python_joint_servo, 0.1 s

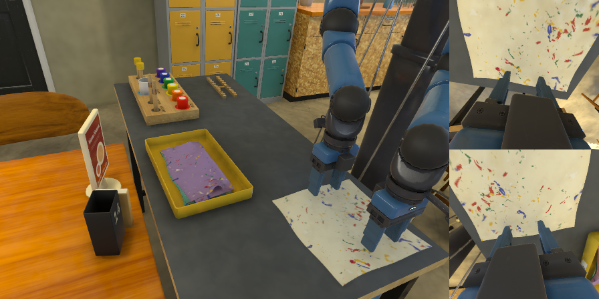R joints -57 21 58 0 -79 -33, 340 177 42, 0 0 -100, 100 -1 0, 56. L joints 28 -9 96 0 -87 -118, 341 352 43, 0 0 -100, -100 0 0, 56. Torso joints 802. Base. Camera 821 586 509, -37 -75 -54, -91 41 5
right.servo_j([-0.988, 0.370, 1.015, -0.003, -1.385, -0.571])
right.gripper.move(0.056)
left.servo_j([0.483, -0.156, 1.668, 0.001, -1.516, -2.056])
left.gripper.move(0.056)
torso.move(0.802)
base.move(0.000, 0.000, 0.000)

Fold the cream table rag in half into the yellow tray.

right.servo_j([-0.988, 0.383, 0.962, -0.003, -1.346, -0.572])
left.servo_j([0.480, -0.150, 1.631, 0.001, -1.485, -2.053])
